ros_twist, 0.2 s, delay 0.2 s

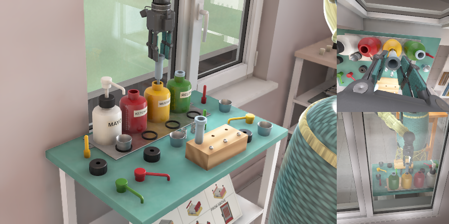R 861 -53 251, 1 -1 -100, 0 -100 1, 35. Camera -298 719 751, 72 -51 -46, -56 -83 5

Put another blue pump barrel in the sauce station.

twist: {linear: {x: 0.000, y: 0.000, z: -0.129}, angular: {x: 0.00, y: 0.00, z: 0.00}}
gripper: {position: 0.031}
